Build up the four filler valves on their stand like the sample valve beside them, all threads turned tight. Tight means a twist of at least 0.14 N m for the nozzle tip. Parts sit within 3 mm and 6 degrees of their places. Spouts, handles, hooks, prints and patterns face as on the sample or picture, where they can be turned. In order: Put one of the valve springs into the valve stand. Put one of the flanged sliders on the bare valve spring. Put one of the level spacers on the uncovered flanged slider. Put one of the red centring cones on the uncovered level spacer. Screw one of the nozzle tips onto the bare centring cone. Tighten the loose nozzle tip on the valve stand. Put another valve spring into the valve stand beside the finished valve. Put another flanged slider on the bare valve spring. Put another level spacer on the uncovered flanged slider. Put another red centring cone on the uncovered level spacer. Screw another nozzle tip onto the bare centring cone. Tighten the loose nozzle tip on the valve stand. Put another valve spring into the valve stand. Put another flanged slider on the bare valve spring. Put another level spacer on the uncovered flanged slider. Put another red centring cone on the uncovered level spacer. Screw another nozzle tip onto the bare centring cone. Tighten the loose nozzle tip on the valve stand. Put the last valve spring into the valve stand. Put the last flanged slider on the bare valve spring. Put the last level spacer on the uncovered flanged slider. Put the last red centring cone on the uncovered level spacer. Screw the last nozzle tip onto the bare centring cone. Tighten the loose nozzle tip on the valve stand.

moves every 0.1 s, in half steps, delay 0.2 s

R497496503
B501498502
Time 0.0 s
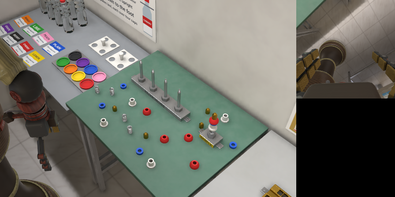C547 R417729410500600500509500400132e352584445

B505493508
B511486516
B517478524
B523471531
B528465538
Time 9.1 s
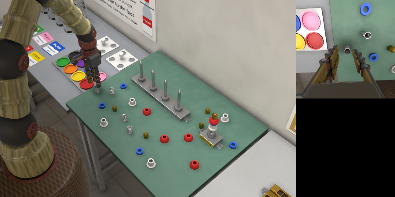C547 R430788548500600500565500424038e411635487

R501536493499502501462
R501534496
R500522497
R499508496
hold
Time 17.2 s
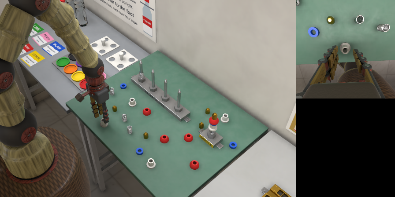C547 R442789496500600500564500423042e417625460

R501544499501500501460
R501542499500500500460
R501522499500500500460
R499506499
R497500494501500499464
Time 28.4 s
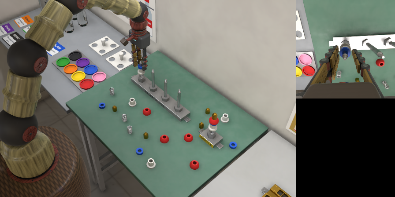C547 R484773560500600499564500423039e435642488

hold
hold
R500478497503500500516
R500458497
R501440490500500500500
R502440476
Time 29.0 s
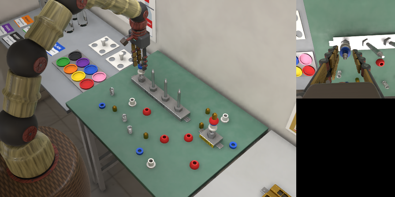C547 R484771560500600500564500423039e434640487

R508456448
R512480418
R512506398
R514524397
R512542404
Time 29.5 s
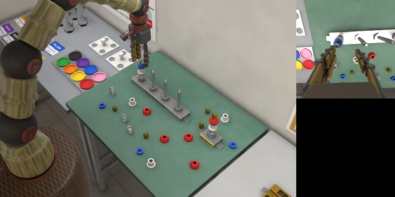C547 R485761548500600500564500423055e432632476

R511554411
R511562417
R511570422
R510576428
R508576436
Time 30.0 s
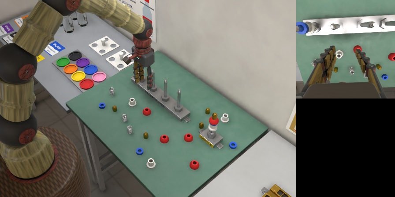C547 R488775524499600500564501423055e437633469

R505564456
R502546476
R501520490
R499504496
hold
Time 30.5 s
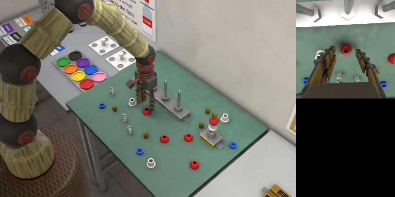C547 R490792513499600500564500423055e443639470

hold
R500496497
hold
R500510497
R500530497
R499540496500500500460
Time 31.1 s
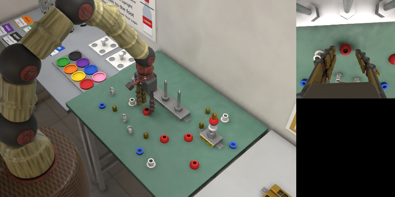C547 R490792513500600500564500423055e443639470

R500528497501500499460
R499512499501500499460
hold
hold
R500496497500500500460
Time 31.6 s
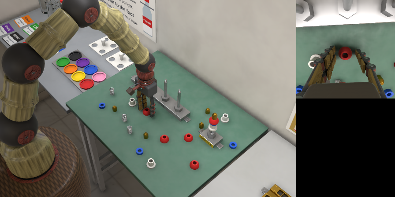C547 R490799513500600500564500423054e445643473

R500498497500500500460
R500498497500500500463
hold
hold
R499478501
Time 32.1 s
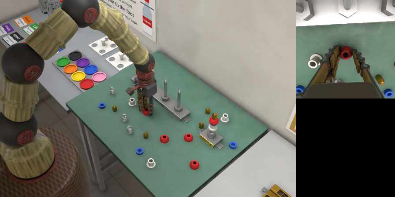C547 R490799513500600500564500423036e445643473

R497456508
R497428525
R494410542
R494402557
R492408564
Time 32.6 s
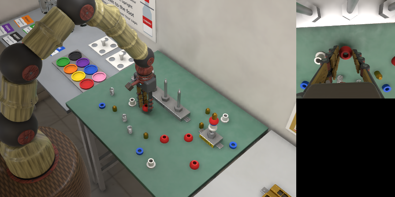C547 R489792515500600500564500423036e442639471

R491416568
R491420576
R488428582
R488438588501500501500
R488452593
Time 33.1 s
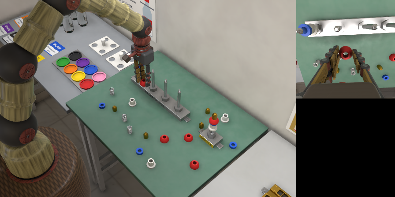C547 R487767535500600499564499423036e433631474

R486468595
R488488576
R492502552
R497504523
hold
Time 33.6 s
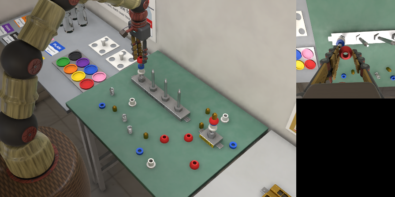C547 R484759558500600499564499423036e432637484

hold
R499496496
hold
hold
hold
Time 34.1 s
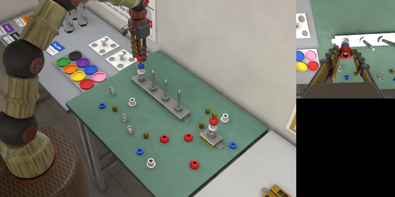C547 R484760560500600500564500423036e432637484

R499496499
hold
hold
hold
R500504494
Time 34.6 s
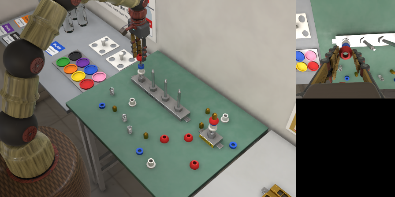C547 R484760561500600500564500423036e432637485

R500512494
R500520494
R500524497
R500528497
R500528497500500500511
R499522496
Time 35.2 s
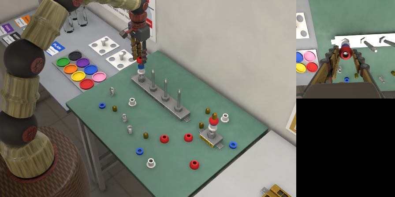C547 R484765560500600500564500423036e434640486

R499516496
R499508496
hold
hold
hold
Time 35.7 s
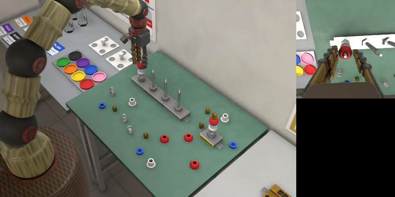C547 R484770560500600500564500423047e434641488

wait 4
R500494497
hold
hold
R499496496
hold
R499494496
R500478497500496500500
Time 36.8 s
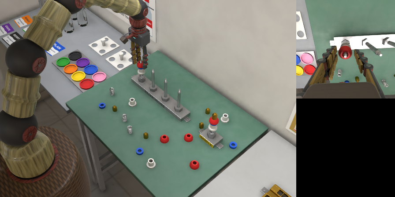C547 R484770560500600500564500423047e434641487

R500462494500490500491
R492452486501480499500
R482458470500468500500
R464478446500452500500
R450500426500438500500
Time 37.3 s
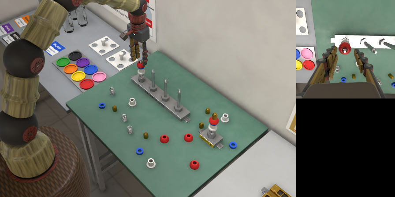C547 R482762558500600500574500433047e431636483

R443520416500428500500
R443530416499422501500
R446540419499418501500
R448546422500418500500
R448550425499418499500
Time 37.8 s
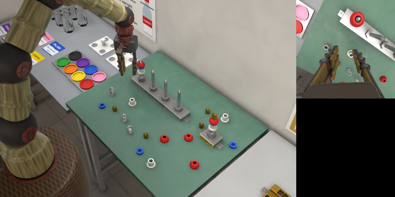C547 R468768538500600501600500492038e424628472

R448554425497422500500
R451560430499428501500
R459564439500438500500
R472556457500454500500
R485542476500472500500
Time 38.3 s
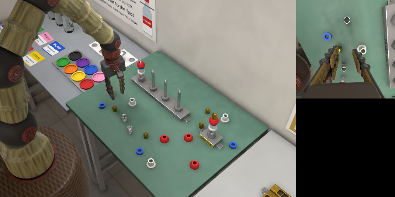C547 R455784520500600500583500556038e421628469

R493520490500488500500
R497504494
R499496496
hold
R500502497
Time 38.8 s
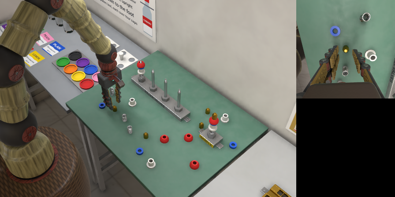C547 R453790517500600500575500566038e422631471

R501524499
R501546499500500500462
R500544497
R501524499
R500506497
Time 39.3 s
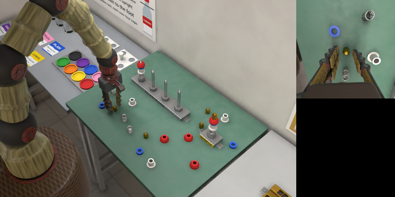C547 R453798517500600500575500566038e426636475

hold
hold
hold
hold
hold
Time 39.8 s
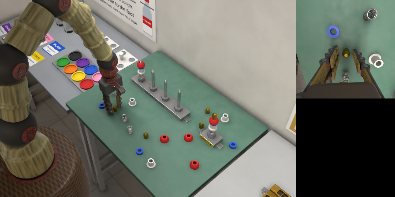C547 R453799517500600500575500566033e426636476

hold
hold
R503478503500494500500
R508456511500486500500
R522432531500466500500
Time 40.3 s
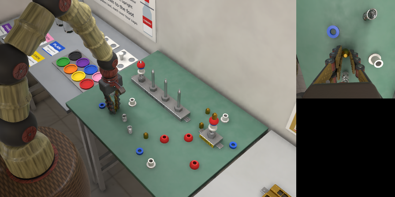C547 R453798517500600500574500567019e426636475

R534418546500444500500
R543416558500428500500
R548420565500418500500
R549426570500412500500
R550428571501410499500
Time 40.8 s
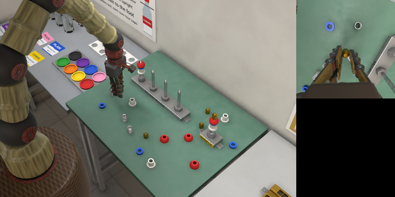C547 R461781528500600500538500592019e424630472

R552434570501410499500
R553436574501414499500
R556444577500420500500
R556454577501428499500
R545472563501448499500
